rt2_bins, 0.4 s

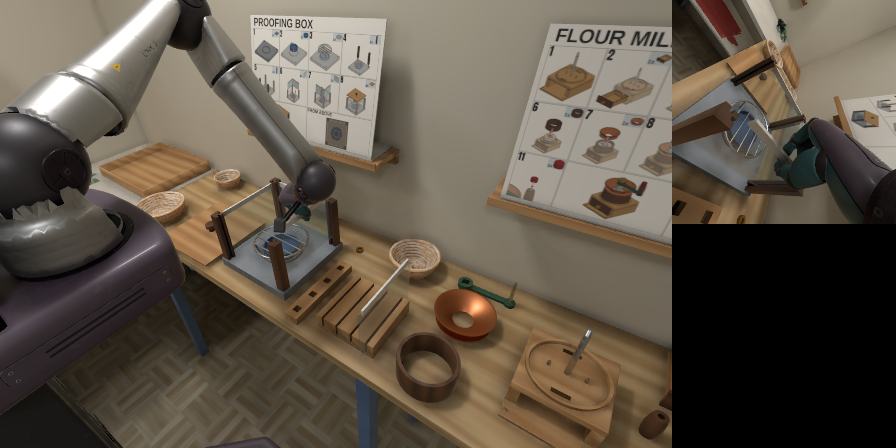R 513 41 190, 44 8 -89, 6 99 12, 0, tips 15 40 123, 16 54 124, 6 46 63, -10 43 56, -22 41 51. Base. Camera -16 -493 702, 63 51 -59, 59 -80 -6

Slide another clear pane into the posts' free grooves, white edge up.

0 128 127 113 128 128 128 255 128 128 128 128 128 128 128 128 128 128 128 128 128 128 128 128 128 128
